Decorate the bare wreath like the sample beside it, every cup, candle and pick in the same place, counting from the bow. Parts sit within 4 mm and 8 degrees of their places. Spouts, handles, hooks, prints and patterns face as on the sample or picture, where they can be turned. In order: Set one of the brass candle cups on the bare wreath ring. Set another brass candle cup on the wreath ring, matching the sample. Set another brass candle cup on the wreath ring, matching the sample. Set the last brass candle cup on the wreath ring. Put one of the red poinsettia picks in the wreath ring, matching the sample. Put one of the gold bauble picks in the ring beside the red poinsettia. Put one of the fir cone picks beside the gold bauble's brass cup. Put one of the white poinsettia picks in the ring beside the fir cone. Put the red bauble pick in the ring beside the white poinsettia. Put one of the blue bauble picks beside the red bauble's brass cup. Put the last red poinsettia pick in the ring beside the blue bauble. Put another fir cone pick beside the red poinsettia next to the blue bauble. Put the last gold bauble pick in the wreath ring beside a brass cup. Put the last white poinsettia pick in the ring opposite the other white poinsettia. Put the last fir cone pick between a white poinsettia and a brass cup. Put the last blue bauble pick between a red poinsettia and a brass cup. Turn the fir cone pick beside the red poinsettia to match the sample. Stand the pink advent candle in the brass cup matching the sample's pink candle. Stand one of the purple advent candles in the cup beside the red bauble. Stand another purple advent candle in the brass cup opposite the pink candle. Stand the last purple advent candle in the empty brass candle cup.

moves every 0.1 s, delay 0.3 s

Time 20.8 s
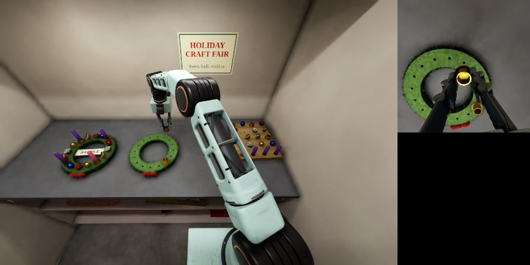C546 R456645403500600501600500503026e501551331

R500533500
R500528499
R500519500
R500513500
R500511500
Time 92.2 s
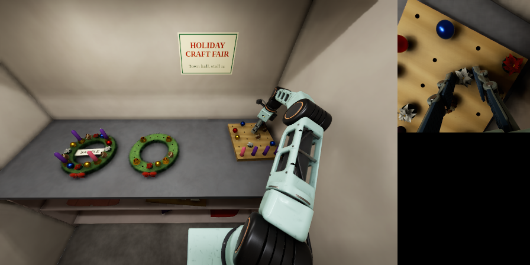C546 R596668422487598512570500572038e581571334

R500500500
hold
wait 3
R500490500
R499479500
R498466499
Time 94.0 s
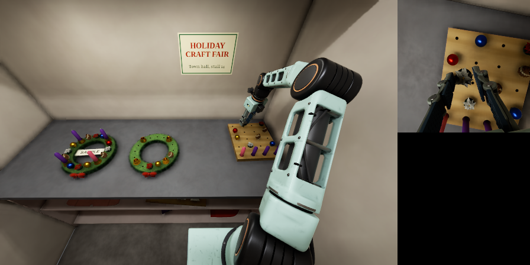C546 R567646413493598516592500539037e566537324

R451500486499519500500
R451500485499519500500
R451499486500519500500
R451500485500519500500
R451500485499518500500
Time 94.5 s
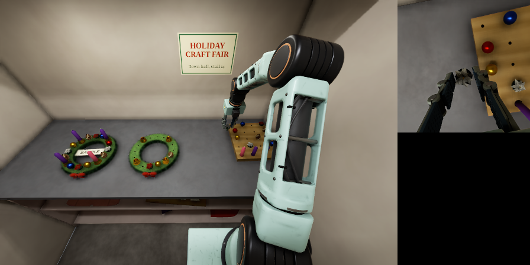C546 R541646405499598518600500505037e547527321

R452500486499518500500
R451500486500519501500
R450500485500519500500
R451500485500518500500
R451500485500519500500
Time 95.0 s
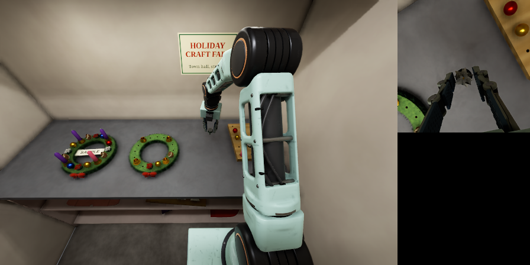C546 R514645397505598517595500470037e526524317

R451500485500519500500
R451500485500519500500
R452500485500518500500
R452500486500518501500
R453500486500517501500
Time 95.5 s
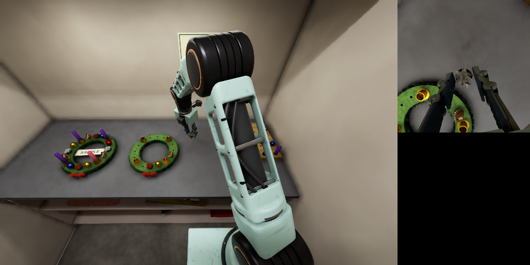C546 R487645389511598514579500439037e507526313

R464503489500511500500
R475505492500506500500e488509500
R488504496
hold
hold
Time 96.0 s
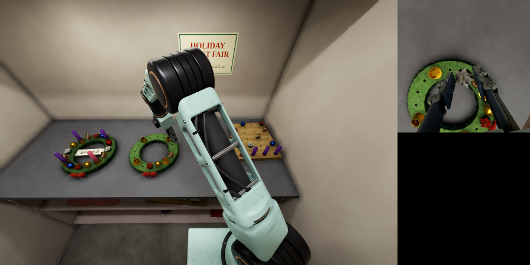C546 R466646383515598511561500421037e494531311

hold
R501510502
R501521502
R500529502
R500531501
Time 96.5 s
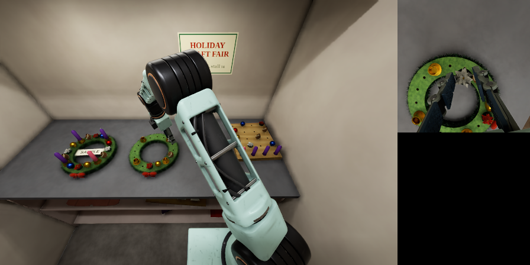C546 R465648383514598511561500421037e493532312

R500525500
R500518499
R500512500
R501511500500501500500
R500507500
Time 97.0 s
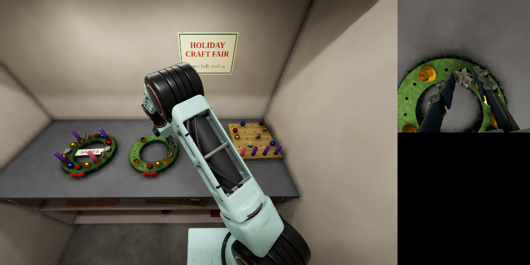C546 R465662383514598511561500421037e490539316

hold
hold
hold
R500507500
R500511500
R500513500
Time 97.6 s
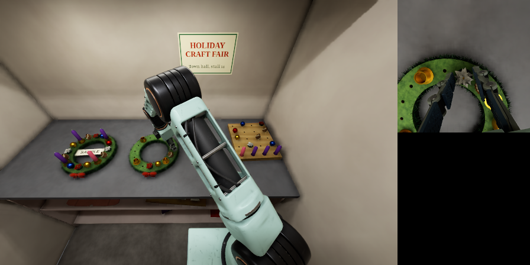C546 R465664383514598511561500420037e489540316

R500513500
hold
hold
R500506500
R500504500
